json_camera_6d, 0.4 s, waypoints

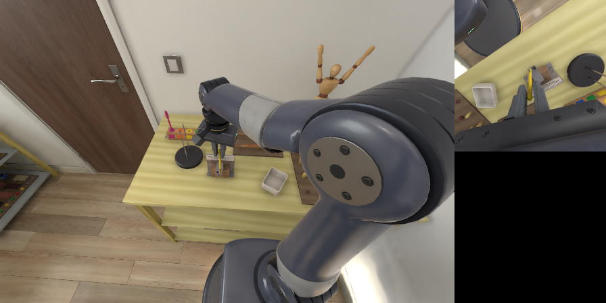R -27 6 583, 0 65 76, -95 -24 20, 14. Base. Head 4 50. Camera 662, 0 -64 -77
{"arm": {"position": [-0.027, 0.006, 0.583], "rotation": [-0.309, 0.726, -0.615, -0.951, -0.236, 0.199], "gripper": 0.014}, "base": [0.000, 0.000, 0.000], "head": [0.070, 0.871]}

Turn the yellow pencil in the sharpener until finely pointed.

{"arm": {"position": [-0.027, 0.007, 0.583], "rotation": [0.276, 0.736, -0.618, -0.961, 0.212, -0.177], "gripper": 0.002}, "base": [0.000, 0.000, 0.000], "head": [0.070, 0.868]}
